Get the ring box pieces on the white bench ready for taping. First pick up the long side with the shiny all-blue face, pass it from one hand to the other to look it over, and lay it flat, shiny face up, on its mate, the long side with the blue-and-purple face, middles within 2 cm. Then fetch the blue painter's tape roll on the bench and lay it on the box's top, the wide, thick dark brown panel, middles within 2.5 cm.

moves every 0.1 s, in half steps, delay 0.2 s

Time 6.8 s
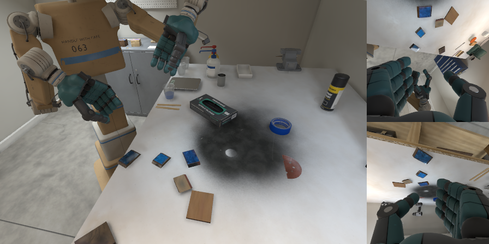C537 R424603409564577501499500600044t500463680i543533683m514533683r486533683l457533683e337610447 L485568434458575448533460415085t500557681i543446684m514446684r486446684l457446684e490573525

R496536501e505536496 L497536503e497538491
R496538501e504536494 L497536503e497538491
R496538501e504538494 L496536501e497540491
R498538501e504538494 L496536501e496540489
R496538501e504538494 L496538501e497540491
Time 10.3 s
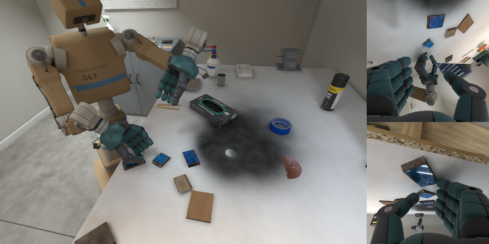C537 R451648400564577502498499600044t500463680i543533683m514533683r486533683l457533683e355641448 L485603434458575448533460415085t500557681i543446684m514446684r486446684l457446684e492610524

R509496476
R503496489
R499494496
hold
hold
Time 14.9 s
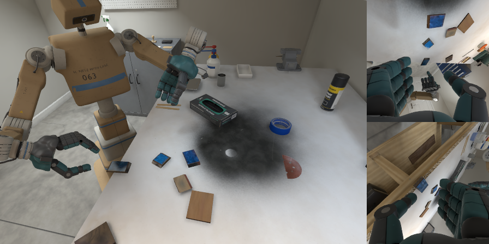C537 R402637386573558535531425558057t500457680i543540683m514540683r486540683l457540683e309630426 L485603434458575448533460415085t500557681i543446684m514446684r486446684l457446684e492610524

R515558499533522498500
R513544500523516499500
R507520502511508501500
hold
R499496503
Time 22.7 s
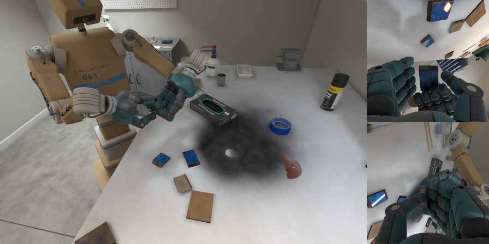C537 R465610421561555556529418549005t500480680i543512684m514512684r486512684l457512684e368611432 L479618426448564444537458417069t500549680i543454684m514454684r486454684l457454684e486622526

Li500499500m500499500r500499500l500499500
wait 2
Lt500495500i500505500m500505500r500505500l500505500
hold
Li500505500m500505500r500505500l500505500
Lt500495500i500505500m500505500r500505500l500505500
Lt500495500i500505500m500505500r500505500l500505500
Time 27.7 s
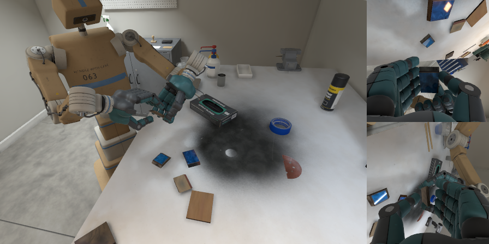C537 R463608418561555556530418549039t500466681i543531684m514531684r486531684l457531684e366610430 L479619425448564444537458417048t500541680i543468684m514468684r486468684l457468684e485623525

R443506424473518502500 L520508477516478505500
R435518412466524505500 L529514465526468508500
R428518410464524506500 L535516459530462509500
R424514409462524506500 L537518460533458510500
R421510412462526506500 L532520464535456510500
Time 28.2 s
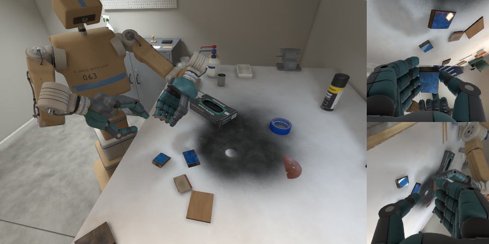C537 R451607402566564540536426557039t500466681i543531684m514531684r486531684l457531684e355611424 L482620421452568444547466419048t500541680i543468684m514468684r486468684l457468684e484620520

R414504419461526509500 L530520469534454508500
R409498423459524509500 L525518473534454506500
R409492427459524509500 L522518478533454504500
R406486432459524511500 L517518482535454503500
R417484445464520512500 L515518489534454501500
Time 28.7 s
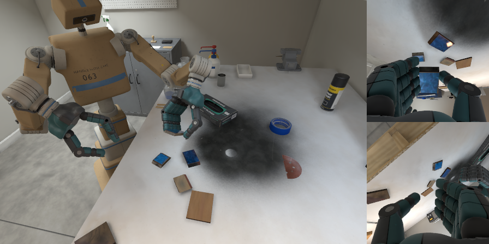C537 R427611375565575494557456569039t500466681i543531684m514531684r486531684l457531684e337616420 L494627410467582452581499442048t500541680i543468684m514468684r486468684l457468684e480611507

R435484462473514509500 L512516492534454499500
R460488480483510506500 L510514499533452498500
L508510504532452494500
R499496503 L505508509531454492500
L502506514530456490500
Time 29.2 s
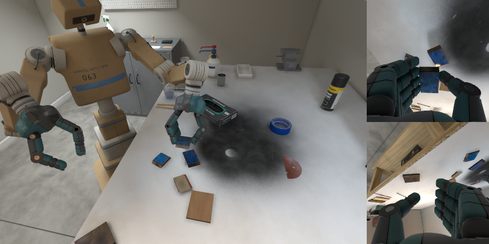C537 R407608360556574462571481568039t500466681i543531684m514531684r486531684l457531684e324619419 L498633406482594470598514485048t500541680i543468684m514468684r486468684l457468684e473600496

L499502517526462489500
L497498516520470491500
L498496513513482494500
L497494511
hold
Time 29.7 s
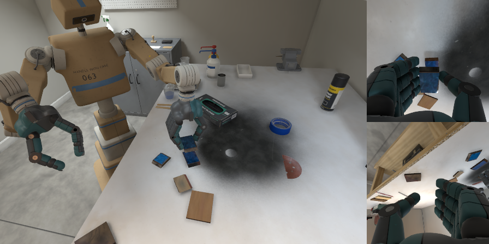C537 R407608360555574461572482567039t500466681i543531684m514531684r486531684l457531684e324619419 L500636408496600491596506526048t500541680i543468684m514468684r486468684l457468684e466589487

hold
hold
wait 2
R501496502
hold
hold
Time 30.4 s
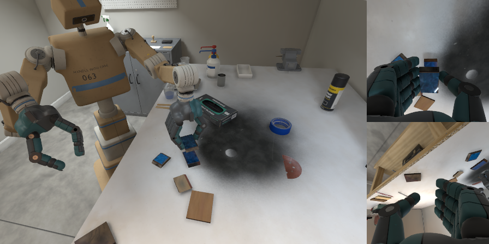C537 R407608360555574462571481567039t500466681i543531684m514531684r486531684l457531684e324619419 L500635408498600493596504528048t500541680i543468684m514468684r486468684l457468684e465587487

R501496504
hold
L497500509
L497510509498498501500
L497524511
L497540511
L499550509497500499500
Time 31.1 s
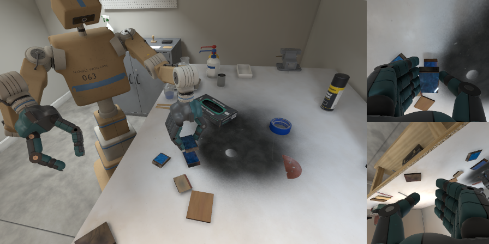C537 R407608360555574462571481567039t500466681i543531684m514531684r486531684l457531684e324619419 L500636408498600493596504528048t500541680i543468684m514468684r486468684l457468684e465588487

L499550509
L499542509
L497530509
L497522509
L497512509497498499500
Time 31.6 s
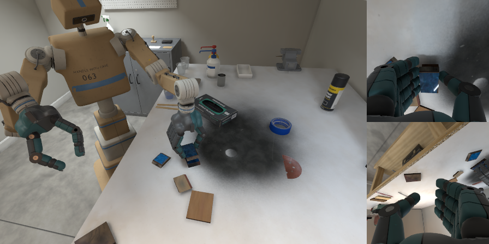C537 R407608360555574462571481567039t500466681i543531684m514531684r486531684l457531684e324619419 L500649409498600492596504529048t500541680i543468684m514468684r486468684l457468684e465596488

L497504509
L497502509
hold
hold
Lt500495499i500502499m500503499r500503499l500503499
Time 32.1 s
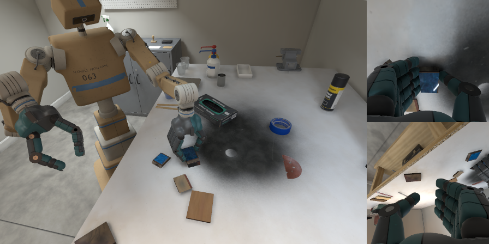C537 R407608360555574462571481567039t500466681i543531684m514531684r486531684l457531684e324619419 L501654409499600491595504530048t500541680i543468684m514468684r486468684l457468684e465600489

Lt500499500i500500501m500499500r500499500l500500501
Lt500501500i500499500l500499500
Lt500501500i500498500m500498500r500498500l500498500
Lt500502500i500498500m500498500r500498500l500498500
Lt500503500i500497500m500497500r500497500l500497500
Lt500509500i500489500m500488500r500489500l500489500
Lt500514500i500484500m500484500r500484500l500484500
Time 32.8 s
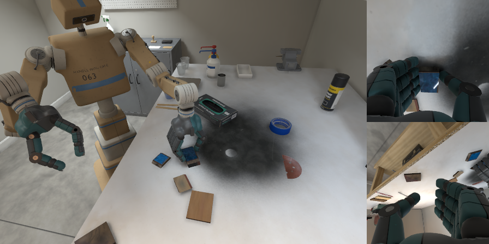C537 R407608360555574462571481567039t500466681i543531684m514531684r486531684l457531684e324619419 L500654409499600491595504530052t500543680i543466684m514466684r486466684l457466684e464600489

Lt500518500i500481500m500481500r500481500l500481500
Lt500520500i500481500m500481500r500481500l500481500
Lt500520500i500481500m500481500r500481500l500481500
Lt500521499i500481499m500481499r500481499l500481499
Lt500517499i500485499m500485499r500485499l500485499
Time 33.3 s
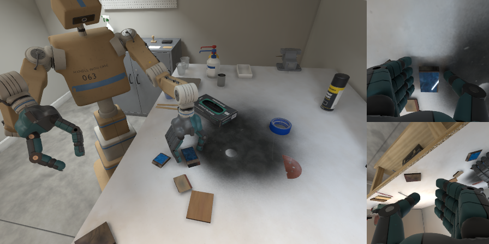C537 R407608360555574462571481567039t500466681i543531684m514531684r486531684l457531684e324619419 L500654409499600491595504530087t500559681i543446684m514446684r486446684l457446684e464600489

Lt500510499
Lt500504500i500495500m500495500r500495500l500495500
hold
hold
hold
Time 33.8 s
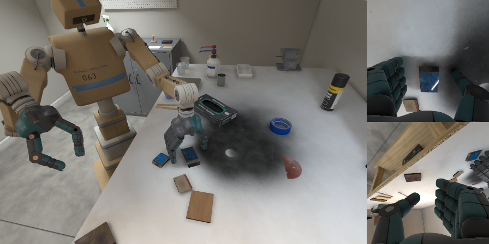C537 R407608360555574462571481567039t500466681i543531684m514531684r486531684l457531684e324619419 L500654409499600491595504530128t500579680i543425683m514425683r486425683l457425683e464600489

L498486507
L498470507
L503452508498496501500
L513442506497486499500
L528436508495472497500
L544436506491458497500
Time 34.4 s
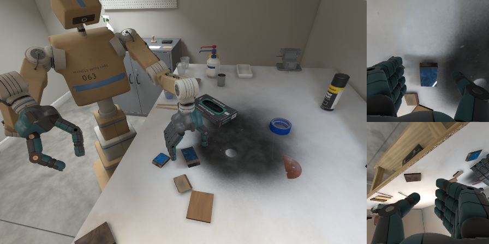C537 R407608360555574462571481567039t500466681i543531684m514531684r486531684l457531684e324619419 L501649409499600491595504531129t500579680i543424684m514424684r486424684l457424684e465598489

L555446507488450496500
L558456508486446496500
L558470510485444499500
L560476510485444499500
L560480510483446499500
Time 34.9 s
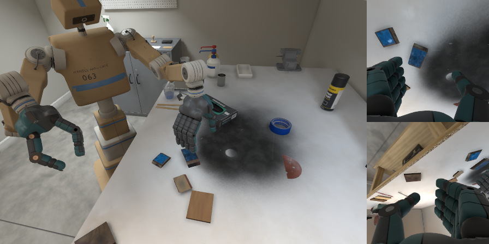C537 R407608360555574462571481567039t500466681i543531684m514531684r486531684l457531684e324619419 L515633409508598482572507569129t500579680i543424684m514424684r486424684l457424684e470591491

L561482512480446498500
L561482513480446498500
L561484513479446501500
L559484514480448502500
L561486518478448503500
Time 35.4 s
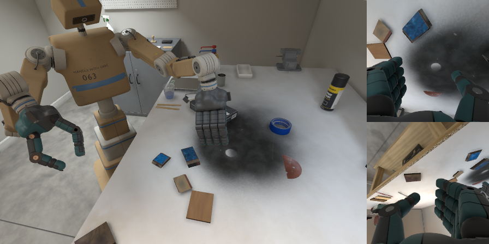C537 R407608360555574462571481567039t500466681i543531684m514531684r486531684l457531684e324619419 L533628410520594473527521594129t500579680i543424684m514424684r486424684l457424684e476589495

L561484518475448502500
L559488520475448502500
L559488520475450502500
L560488522473450502500
L560490522472450503500
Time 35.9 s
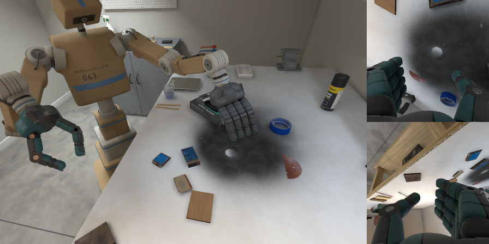C537 R407608360555574462571481567039t500466681i543531684m514531684r486531684l457531684e324619419 L552625413532589467478541588129t500579680i543424684m514424684r486424684l457424684e481588499

L561492524470452504500
L559492527470452504500
L560494529468452504500
L558494529465454503500
L557496532465456503500
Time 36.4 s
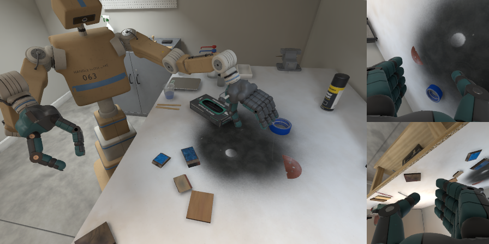C537 R408608360555574462571482567039t500466681i543531684m514531684r486531684l457531684e324619419 L570623418546580462440560554128t500579680i543424684m514424684r486424684l457424684e485589504

L557496534465456503500
L557496534463456504500
L556500536461458504500
L555500539460460505500
L554500543459460503500
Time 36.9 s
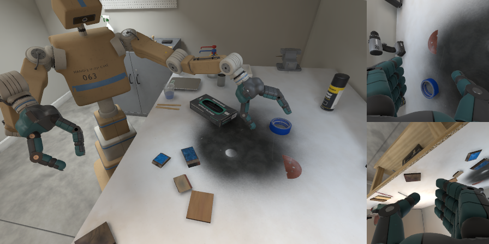C537 R408608360555574462571482567039t500466681i543531684m514531684r486531684l457531684e324619419 L588623426559569459425566502128t500579680i543424684m514424684r486424684l457424684e489592510

L552498544457462504500
L550498543455464504500
L549498547454464502500
L545498548454466502500
L543498549453470503500
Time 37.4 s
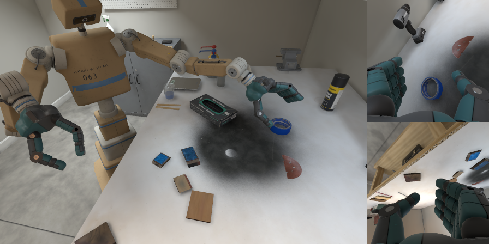C537 R408608360555574462571482567039t500466681i543531684m514531684r486531684l457531684e324619419 L605623436572555457430551450128t500579680i543424684m514424684r486424684l457424684e493596517

L536496545456474502500
L523498537467482502500
L510494524481490500500
hold
L491494505499498498500
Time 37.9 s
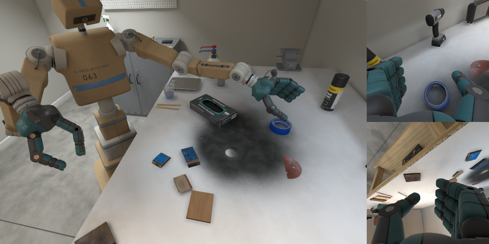C537 R408607360555574462571482567039t500466681i543531684m514531684r486531684l457531684e324619419 L617624446580542457444524421128t500579680i543424684m514424684r486424684l457424684e496600524

L489494504
hold
L491494505500500500500
hold
hold
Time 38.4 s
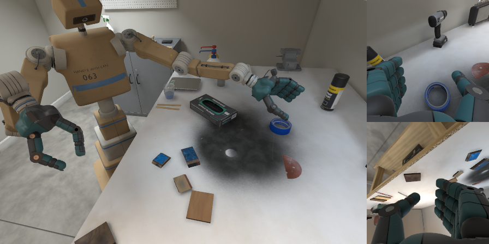C537 R408608360555574462571482567039t500466681i543531684m514531684r486531684l457531684e324619419 L617624447581541457446523419128t500579680i543424684m514424684r486424684l457424684e496601525

L487508506t500495500i500505500m500505500r500505500l500505500
L484524508
L479544507t500495500i500505500m500505500r500505500l500505500
L479554507500502500500t500495500i500505500m500505500r500505500l500505500
L479558507t500495500i500505500m500505500r500505500l500505500
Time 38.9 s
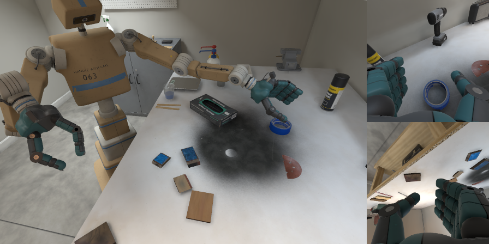C537 R408608360555574462571482567039t500466681i543531684m514531684r486531684l457531684e324619419 L616627447581541457445523420123t500576680i543427684m514427684r486427684l457427684e495603525

L479552507i500502500m500502500r500502500l500502500
L483542506501500502500t500488501i500505500m500505500r500505500l500505500
L489532504t500497500i500501500m500501500r500501500l500501500
L492522503t500491500i500505500m500505500r500505500l500505500
L491520505t500502500i500499500m500499500r500499500l500499500
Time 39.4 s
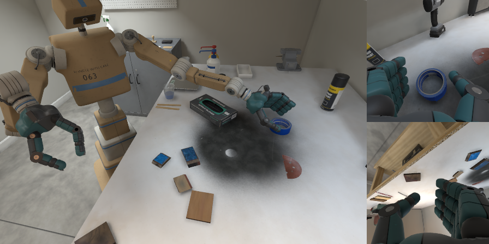C537 R408608360555574462571482567039t500466681i543531684m514531684r486531684l457531684e324619419 L613644447580542456444523420109t500568681i543434683m514434683r486434683l457434683e493611526

L491510505t500503500i500499500m500499500r500499500l500499500
L489506506
hold
hold
L485490511500500500500
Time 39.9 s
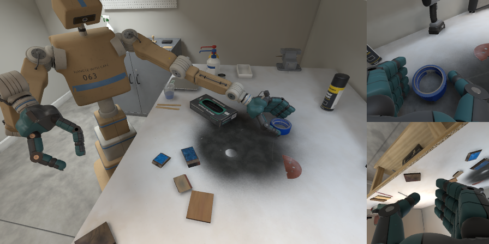C537 R408608360555574461572482567039t500466681i543531684m514531684r486531684l457531684e324619419 L614650446580542456444523420109t500568681i543434683m514434683r486434683l457434683e492604520

hold
hold
Lt500498500i500503500m500503500r500503500l500503500
Lt500496500i500505500m500505500r500505500l500505500
L485492507i500505500m500505500r500505500l500505500
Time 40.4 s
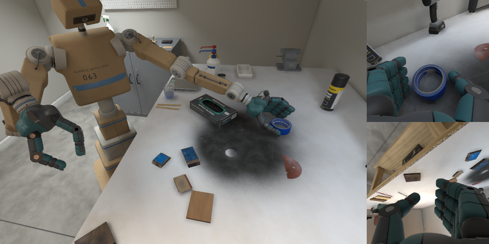C537 R408608360555574462571482567039t500466681i543531684m514531684r486531684l457531684e324619419 L614649447580542456444523420109t500569681i543434683m514434683r486434683l457434683e492605521

Lt500496500i500505500m500505500r500505500l500505500
Lt500496500i500505500m500505500r500505500l500505500
Lt500496500i500505500m500505500r500505500l500505500
Lt500496500i500505500m500505500r500505500l500505500
Lt500496500i500505500m500505500r500505500l500505500
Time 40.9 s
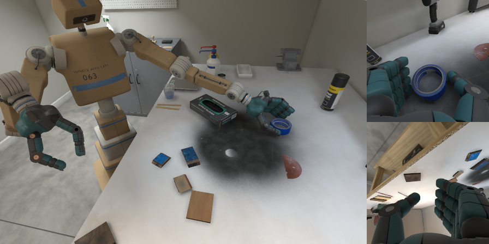C537 R408608360555574462572482567039t500466681i543531684m514531684r486531684l457531684e324619419 L614650447580542456444523420098t500565681i543441683m514441683r486441683l457441683e492605521

Lt500495500i500505500m500505500r500505500l500505500
Li500505500m500505500r500505500l500505500
Lt500495500i500505500m500505500r500500501l500505500
Lt500500499i500505500m500505500r500499500l500505500
Lm500505500r500499500l500505500
Li500505500
Lt500499500i500505500m500505500l500505500
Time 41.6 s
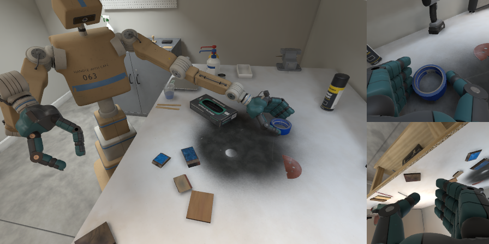C537 R408608360555574462571482567039t500466681i543531684m514531684r486531684l457531684e324619419 L614650447580542456444523420090t500562680i543446684m514446684r486446684l457446684e492605521

Li500505500m500505500l500505500
hold
Li500505500m500505500l500505500
hold
hold
Lt500496501i500501500m500501500r500501500l500501500
Lt500490501i500503500m500503500r500503500l500503500
Lt500485500i500505499m500505499r500505499l500505499
Lt500483500i500506499m500506499r500506499l500506499
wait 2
Lt500484500i500507500m500507500r500507500l500507500
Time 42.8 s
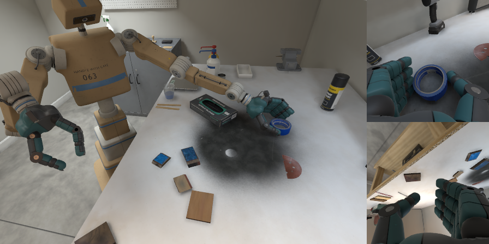C537 R408608360555574462571482567039t500466681i543531684m514531684r486531684l457531684e324619419 L614650447580542456444523420089t500563680i543449683m514449683r486448683l457449683e492605521

Rt500499500i500502500m500502500r500502500l500502500 L486490509
Rt500493500i500508500m500508500r500508500l500508500 L486482509
Rt500487500i500513500m500513500r500513500l500513500 L484474509
Rt500483500i500517500m500517500r500517500l500517500 L484464509
Rt500480499i500518499m500518499r500518499l500518499 L484452509
Rt500479499i500518499m500518499r500518499l500518499 L476440497500502500500
Rt500479500i500519500m500519500r500519500l500519500 L462442475501508504500
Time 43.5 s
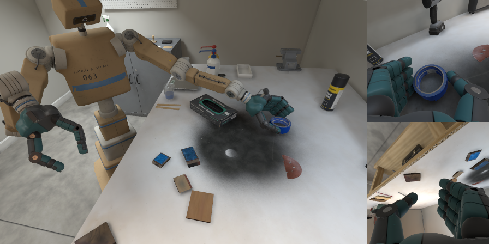C537 R408608360555574462571482568054t500459681i543540684m514540684r486540684l457540684e324619419 L613647447580542457444523420088t500563680i543449684m514449684r486449684l457449684e492611526

Rt500478500i500519500m500519500r500519500l500519500 L448446450502514506500
Rt500481500i500517500m500517500r500517500l500517500 L430456428503520508500
L416468418503524509500
L410476418505526509500
L407480421505530509500
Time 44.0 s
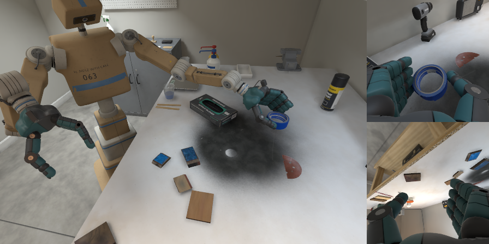C537 R408608360555574462572482567109t500432681i543567684m514567684r486567684l457567684e324619419 L604634440575545452438522425088t500563680i543449684m514449684r486449684l457449684e492612527

L401482423505532509500
L400484428504532507500
L397486431504532507500
L396488433504534507500
L392488434504534505500
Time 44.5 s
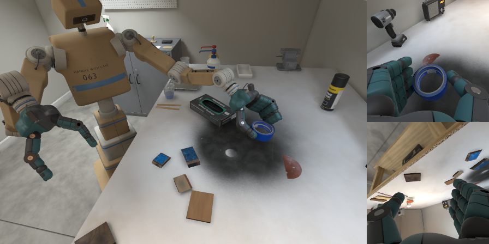C537 R408608360555574462572482567126t500423681i543575684m514575684r486575684l457575684e324619419 L580630417557553437419520445088t500563680i543449684m514449684r486449684l457449684e488613520

L392492441501534504500
L389494444501536504500
L390496448501536504500
L389496450501536502500
L386500455499536503500
